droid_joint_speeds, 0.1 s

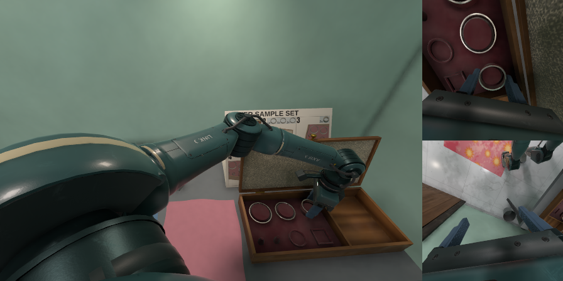R joints 30 109 -6 127 -62 99 -147, 276 -378 345, 0 0 -100, 0 100 0, 110. L joints 79 9 -102 55 -93 78 -21, 554 80 45, -4 8 -100, 93 37 -1, 55. Torso joints 428. Base. Head 47 37. Camera 88 64 570, 54 59 -60, 74 -68 0

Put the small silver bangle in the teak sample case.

[-0.02, 0.00, 0.02, 0.00, 0.00, 0.00, 0.00, 0.00, -0.09, -0.05, -0.02, -0.14, -0.02, -0.06, -0.07, 0.58, 0.000, 0.000, 0.000, 0.00, 0.00, 0.00]
